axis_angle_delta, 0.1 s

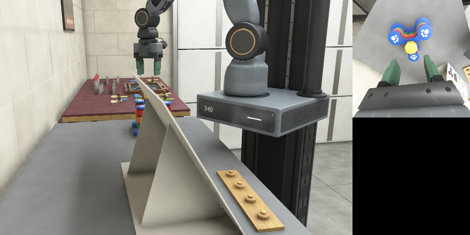R 191 -339 229, 0 0 -100, -45 89 0, 56. Base. Camera 924 614 360, -65 -72 -25, -74 68 -1

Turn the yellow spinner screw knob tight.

done
